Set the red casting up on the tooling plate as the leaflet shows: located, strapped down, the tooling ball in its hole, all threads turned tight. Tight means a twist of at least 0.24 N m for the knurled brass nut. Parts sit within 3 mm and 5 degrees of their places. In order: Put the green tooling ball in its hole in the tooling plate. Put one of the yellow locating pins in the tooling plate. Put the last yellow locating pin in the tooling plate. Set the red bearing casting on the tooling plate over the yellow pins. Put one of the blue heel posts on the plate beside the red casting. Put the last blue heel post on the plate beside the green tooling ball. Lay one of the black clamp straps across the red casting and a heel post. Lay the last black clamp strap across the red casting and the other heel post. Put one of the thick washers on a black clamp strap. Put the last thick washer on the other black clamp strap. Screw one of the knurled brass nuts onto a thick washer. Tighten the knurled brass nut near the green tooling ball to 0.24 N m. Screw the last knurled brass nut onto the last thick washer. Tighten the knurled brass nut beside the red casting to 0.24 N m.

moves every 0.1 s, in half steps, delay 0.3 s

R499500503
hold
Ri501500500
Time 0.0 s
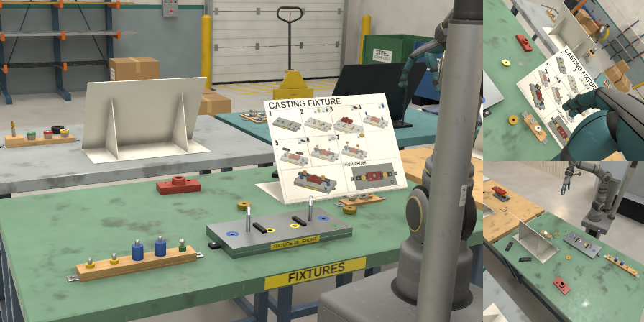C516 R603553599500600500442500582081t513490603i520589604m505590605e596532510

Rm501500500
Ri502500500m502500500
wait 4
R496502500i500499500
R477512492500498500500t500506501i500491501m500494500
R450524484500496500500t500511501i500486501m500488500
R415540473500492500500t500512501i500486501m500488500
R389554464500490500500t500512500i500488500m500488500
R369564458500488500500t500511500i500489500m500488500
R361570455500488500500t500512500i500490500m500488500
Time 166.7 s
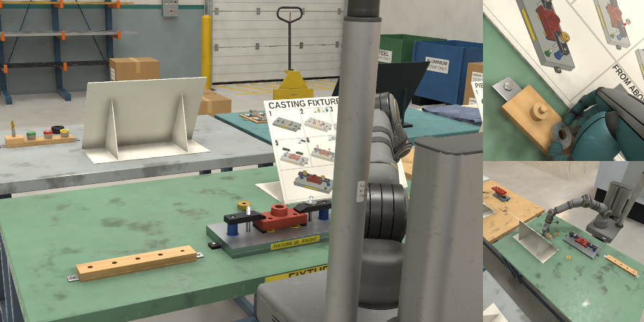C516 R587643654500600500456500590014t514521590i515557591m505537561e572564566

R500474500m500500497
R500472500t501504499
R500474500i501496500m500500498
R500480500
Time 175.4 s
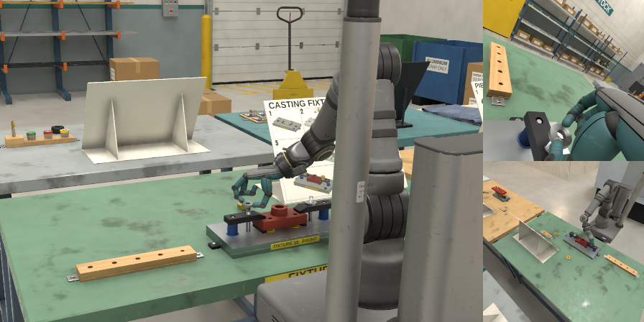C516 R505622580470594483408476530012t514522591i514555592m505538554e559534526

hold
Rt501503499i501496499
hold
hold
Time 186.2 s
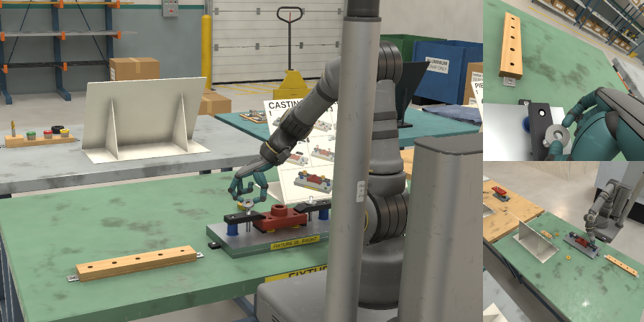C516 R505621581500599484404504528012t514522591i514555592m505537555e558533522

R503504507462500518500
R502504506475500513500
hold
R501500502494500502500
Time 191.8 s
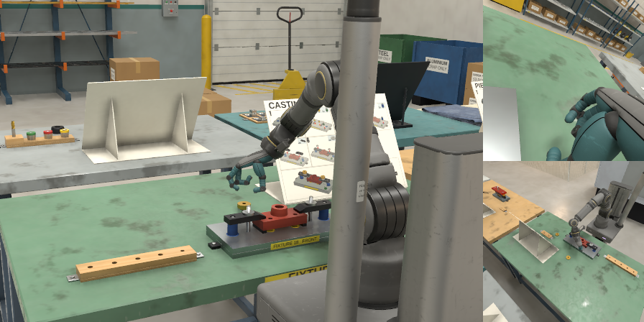C516 R504624611493597479405500530022t513515591i513563591m505536562e548544546

R498534566519502494500
R500526535
hold
hold
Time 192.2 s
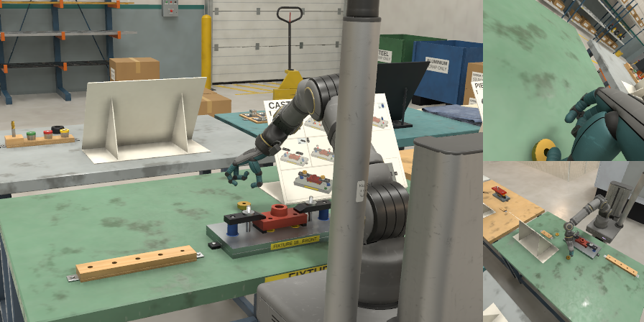C516 R503628631499600497405500532022t513515591i513563591m505536562e545553555

hold
R500500500
hold
Rt501500501i500501502m500500501
Rt501496506i500506508m499501510
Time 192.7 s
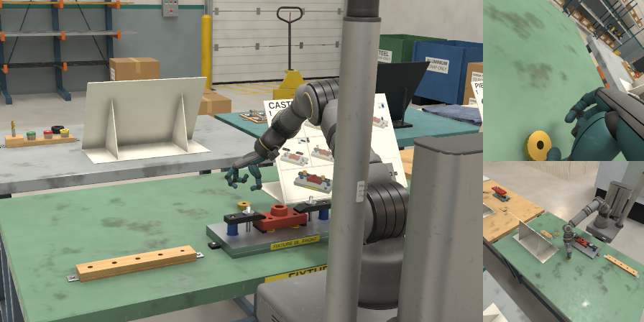C516 R503631634500600500405500532022t513515591i513563591m505536562e544556557

Rt502488512i501516513m499508527
Rt501479511i505521510m499532539
Rt499480507i506517505m501550532
Ri503508501m501539516
Rt499494499i503503500m501525502
Rm501511499
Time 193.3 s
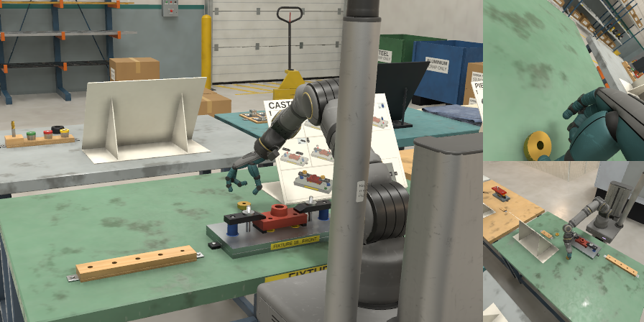C516 R503631634500600500405500532046t515504602i515580604m504544590e544556557

hold
Rm500503500
hold
hold
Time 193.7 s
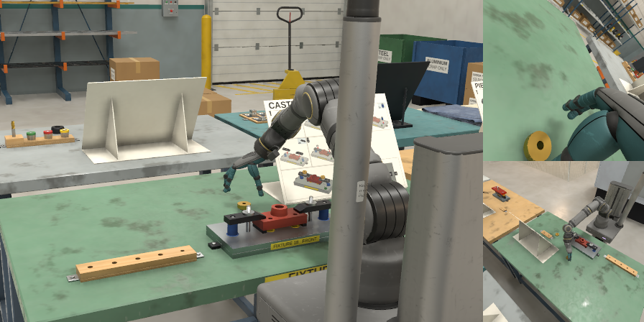C516 R503631634500600500405500532081t513491603i520589604m505587605e544556557

hold
R502516499t500503501i500499500m500499500
R503534501t499512501i500494501m500493500
R504546500t500517501i500488501m500488500
R502546499i500487500m500488500
R502538499t500505500i500490500m500488500
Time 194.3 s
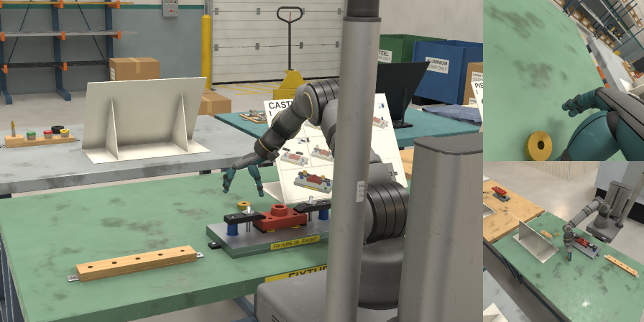C516 R503632634500600500405500532081t513491604i520588605m505589605e544556557

R500530500t500506500i500499500m500497500
Rt500517498i500494500m500492499
Rt500501500i500498500m500498500
R502502499t500496500
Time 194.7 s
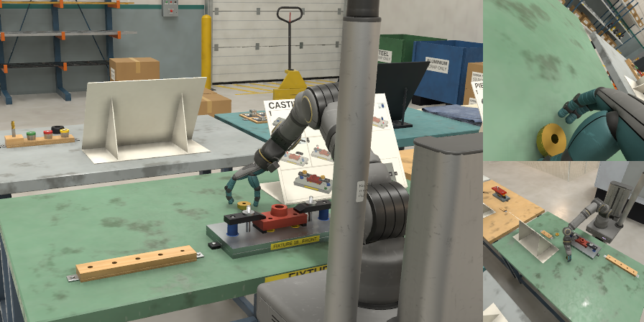C516 R503639634500600500405500532056t513506604i520573605m505574605e544559559

Rt500491501
Rt500496500
hold
Rt500505500i500496500m500495500
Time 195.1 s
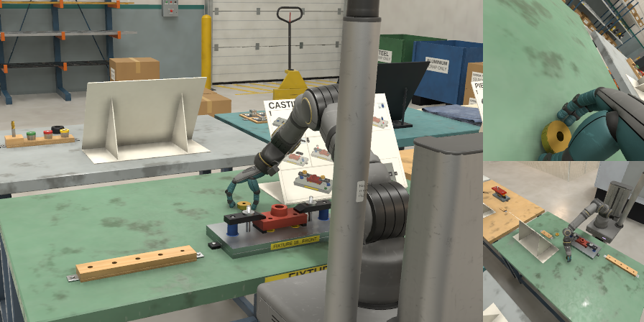C516 R503641634500600500405500532049t513510604i520571605m505572605e544559560

hold
Rt500505500i500495500m500495500
Rt500504500i500495500m500495500
Rt500504500i500495500m500495500
Rt500504500i500495500m500495500
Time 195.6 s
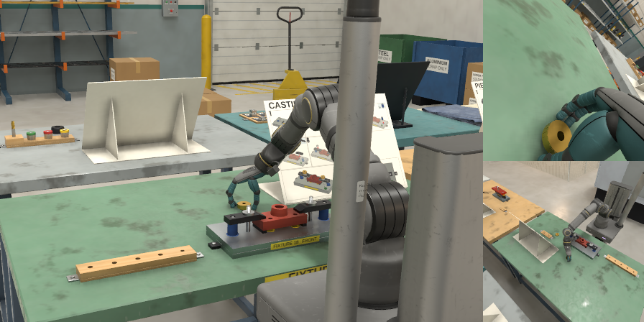C516 R503641634500600500405500532044t513511605i520568605m505568605e544559560

Rt500504500i500495500m500495500
Rt500504500i500494500m500495500
Rt500504500i500494500m501500500
Rt499500500i500499500m500499500
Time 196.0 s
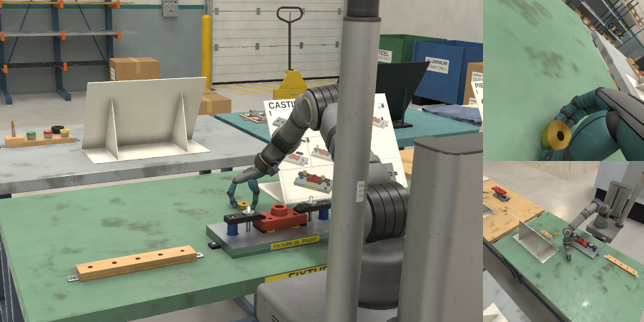C516 R503641634500600500405500532034t513515605i520562606m505562605e544559560

Rt500508499i499497499m500496499
Rt501516496i499493498m499492497
Rt502518496i499491498m500491497
Rt502519495i499490498m500490497
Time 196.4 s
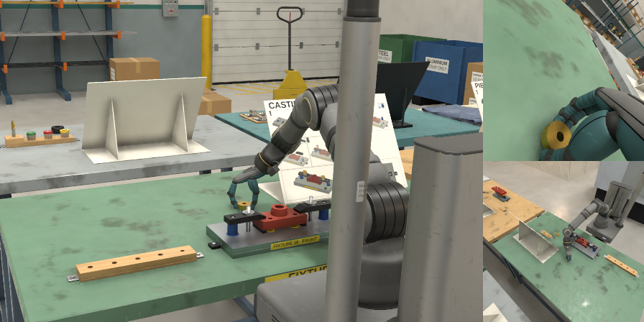C516 R503641634500600500405500532032t513516605i520559606m506561606e544559560

R500494500
R500488500
R500478500t501519495i499490497
R501470502m499490497
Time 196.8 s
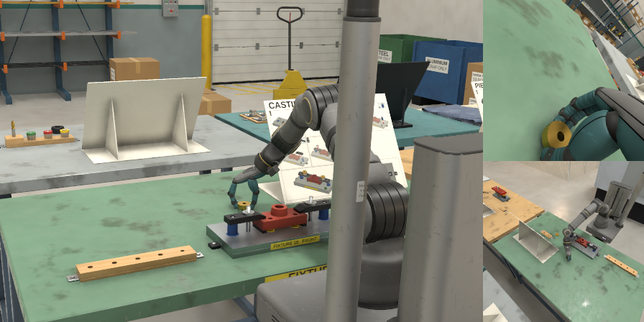C516 R503641634500600500405500532028t513518604i520558606m506560605e544559560

R501466502t501520494
R500466500t502521494m499489496
R502472499
R502480499
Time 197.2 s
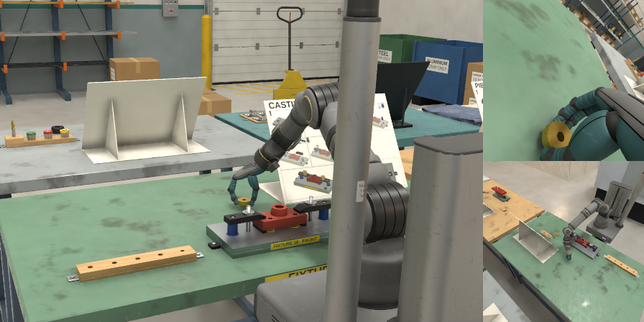C516 R503638634500600500405500532028t513518604i520558605m505559605e544558559

hold
hold
hold
R507482495500490500500
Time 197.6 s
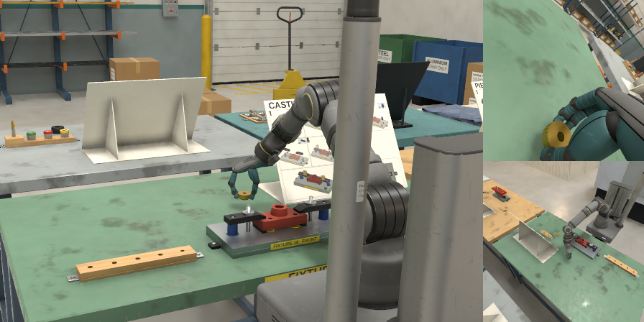C516 R503634634500600500405500532028t513518604i520558605m505559605e544557558

R516468487500474500500
R534456473502446499500
R548454460502422499500e522502510
R561456450500402500500
R565460444500392500500
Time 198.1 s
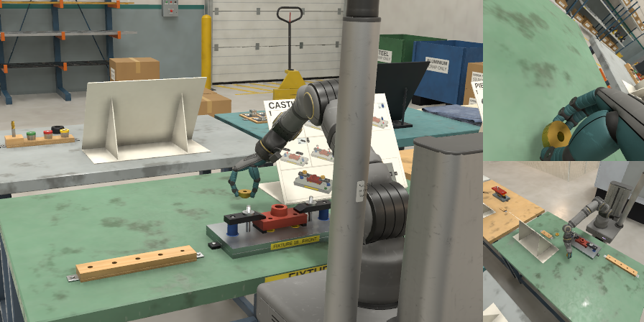C516 R504632633500600500404500527028t513518604i520558605m505559605e545556558

R571462442498386501500
R570464440498384501500
R572466439497382499500
R572468439497382499500
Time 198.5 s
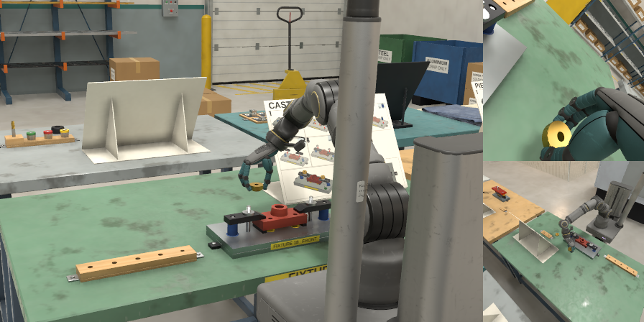C516 R512624626500600501402500479028t513518604i520558605m505559605e549557559

R573468441497382499500
R571468442497384499500
R570470440497384499500
R568474441497386499500e514454461
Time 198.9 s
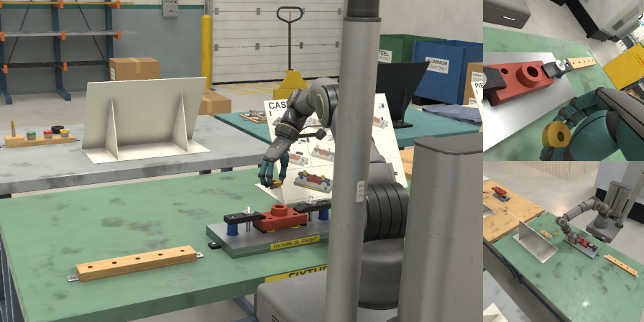C516 R524619616500600501435501424028t514518604i520558605m505559605e551559562

R562484446497398499500e549456468
R553492456497414499500e584470482
R542498465500428500500t500521494i498489497e600486495
R529508477502448499500e583498502
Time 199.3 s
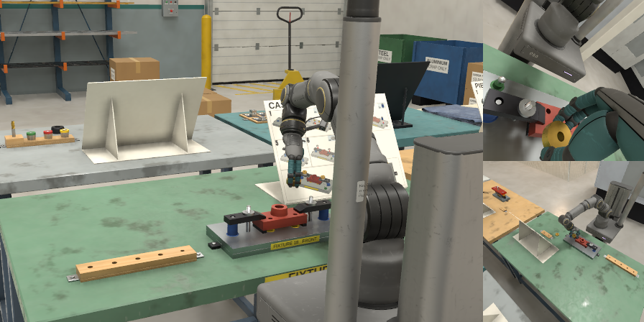C516 R535615606499600501494501400028t514518604i520558605m505559605e551554558

R516522487503468501500e554506505
R507524495
R501516497500494500500
hold
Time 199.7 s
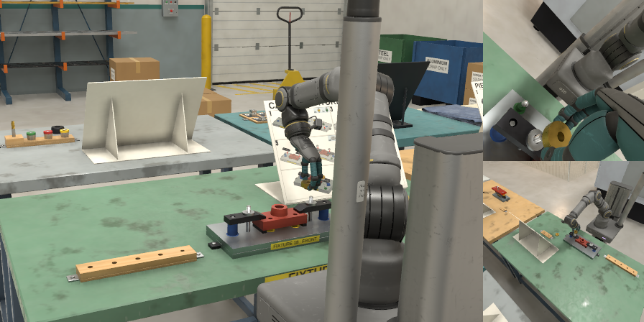C516 R543614600499600499537500407028t513518604i520558605m505559605e565550556

hold
hold
hold
R503502501
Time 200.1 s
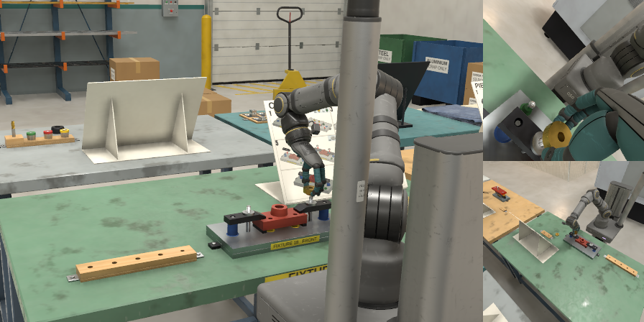C516 R544617599499600500543500410028t512518604i520558605m505559605e568551556

R505504502
R505506502
R503508501
R502514499
R500518500
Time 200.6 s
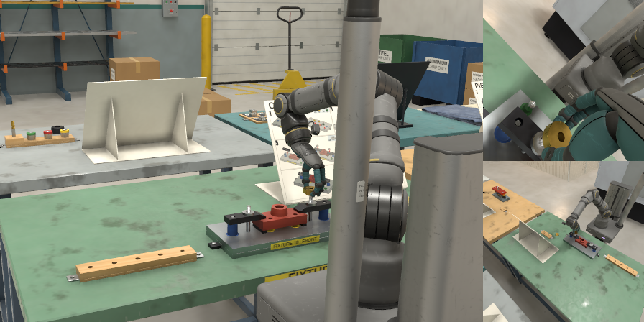C516 R544618599499600500543500410028t512518604i520558605m505559605e568551556

R500516500
hold
hold
hold
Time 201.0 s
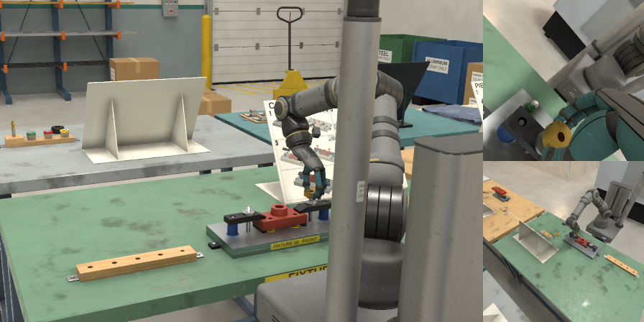C516 R544620599499600500543500410028t512518604i520558605m505559605e568552557

R500500500500550500500t502525492i499487496m500488495
R500500500500600500500t504536485i498481494m500482493
R498500501500640500500t504537483i497481493m500481492
R498500501500654500500t505538483i497480493m500480492
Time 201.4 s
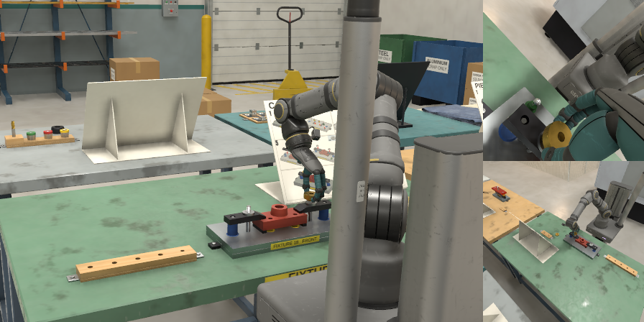C516 R544621599499600500543500410028t512518604i520558605m505559605e568552557

R496500502500658500500t505537484i497481493m499481492
R496500502498660501500t504534486i498482494m499482493
R496500502498660501500t504530488i497484495m498484494
R497498503499660503500t503527491i498486496m499486495
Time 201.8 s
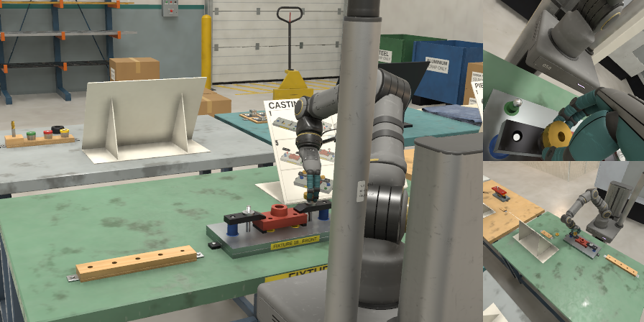C516 R544621599500600501481501402027t512519604i520558605m506559605e573551555

R499498503500658500500t502524492i498488497m499488496
R499500503500658500500t501523493i498489497
R501500502500658500500t501521494i498490497m499490497
R501500502501658502500t501520495
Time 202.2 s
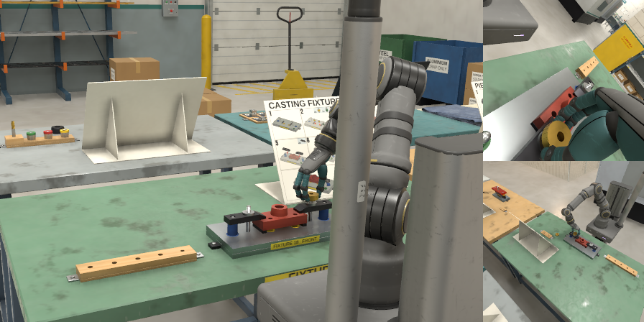C516 R543621599500600500411500454028t513518604i520557605m506559605e576542543

R503500501500658500500
R503500501500658500500t502524493i498489497m500489496
R503498501502648499500t503529490i498487496m500487495e406502407
R503496501503636501500t504532488i498484495m500484494
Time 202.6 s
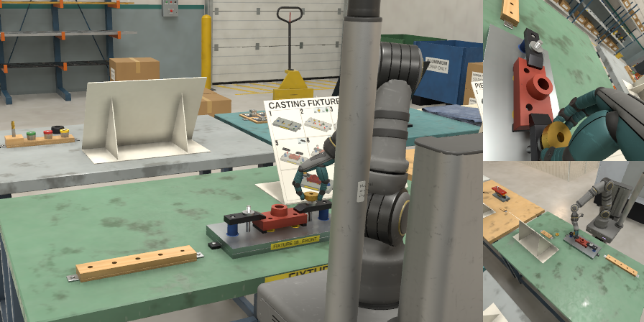C516 R543621599500600500409500540028t513517604i520557605m505559605e567534524

R501496502503628501500t505534486i498482494m499481492e329548434
R501498502502628499500e293586447
R501500502499634498500t504531488m499482493e276628464
R503500501499644498500t504529489i497484495m500483493
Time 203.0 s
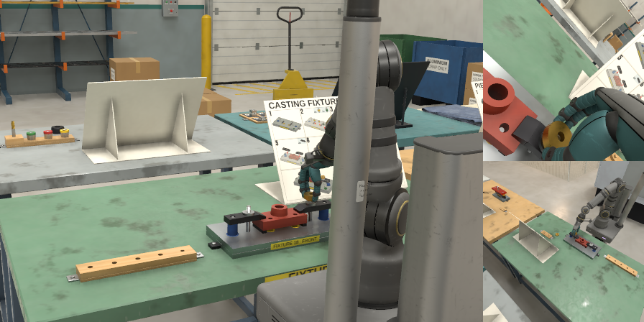C516 R543621599500600499470501596028t512519604i520558605m506560606e553533508

R503500501499654498500t503526492i498485496m500485495
R502502499499658498500t503523493i498487496m500487495
R502502499499660498500t503521494i498487497e424622593
R502502499499660498500t503519495i498488497m499488496e471564616
